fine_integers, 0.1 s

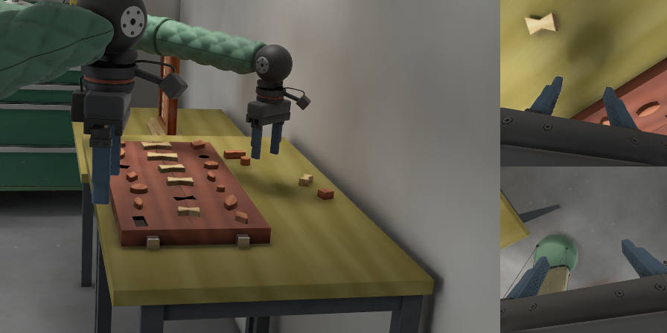R 493 -465 233, 0 0 -100, 0 -100 0, 110. L 770 387 49, -1 0 -100, -66 -75 1, 62. Base. Camera 605 -1499 568, 7 96 -28, 100 -5 8
49349,-46530,23291,-31415,4,-25,11000,76993,38655,4859,29349,-11041,-85,6222,0,0,0

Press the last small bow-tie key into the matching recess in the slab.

49335,-46509,23301,-31410,3,-14,11000,82661,39694,4654,30231,-8585,-40,6222,14,0,-3
